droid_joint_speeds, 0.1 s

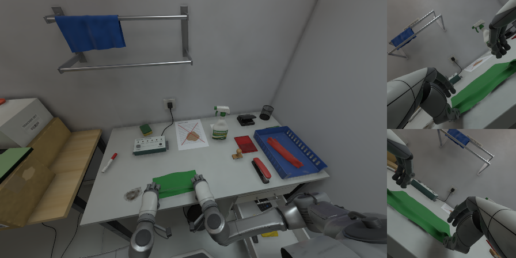R joints 20 38 -89 107 -54 -77 108, 451 -93 772, 57 4 -82, 82 7 57, 34, tips 15 26 134, 25 76 135, 6 76 136, -11 76 132. L joints 19 40 -88 107 -55 -75 108, 453 99 770, 57 -6 -82, -81 8 -57, 35, tips 14 -24 135, 25 -76 136, 7 -76 136, -11 -76 132. Torso joints 772. Base. Head -11 43. Camera 134 -16 1476, 72 -15 -68, -20 -98 0

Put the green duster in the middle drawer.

[-0.04, 0.05, 0.01, 0.17, 0.03, -0.05, -0.10, 0.67, 0.000, 0.000, 0.000, 0.000, 0.000, 0.000, 0.000, 0.000, 0.000, 0.000, 0.000, 0.000, -0.03, 0.06, -0.01, 0.20, 0.11, -0.04, -0.16, 0.66, 0.000, 0.000, 0.000, 0.000, 0.000, 0.000, 0.000, 0.000, 0.000, 0.000, 0.000, 0.000, 0.001, 0.000, 0.000, 0.00, 0.00, 0.00]
